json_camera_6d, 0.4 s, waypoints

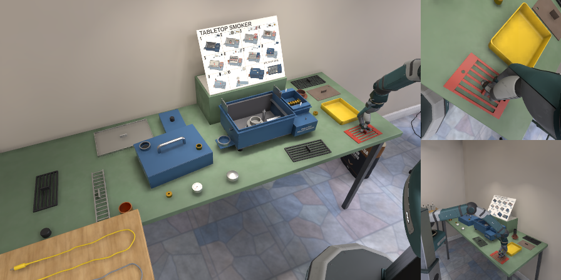R 777 -46 1378, 22 97 14, -24 -8 97, 0, tips 39 60 114, 20 47 123, 5 41 112. Base. Camera 960, -3 -72 -69
{"arm": {"position": [0.777, -0.046, 1.378], "rotation": [-0.945, 0.247, -0.213, -0.240, -0.084, 0.967], "gripper": 0.000, "thumb": [0.039, 0.060, 0.114], "index": [0.020, 0.047, 0.123], "middle": [0.005, 0.041, 0.112]}, "base": [0.000, 0.000, 0.000]}

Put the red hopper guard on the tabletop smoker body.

{"arm": {"position": [0.757, -0.078, 1.324], "rotation": [-0.963, 0.206, -0.176, -0.197, -0.088, 0.976], "gripper": 0.000, "thumb": [0.026, 0.058, 0.116], "index": [0.021, 0.046, 0.122], "middle": [0.005, 0.041, 0.112]}, "base": [0.000, 0.000, 0.000]}
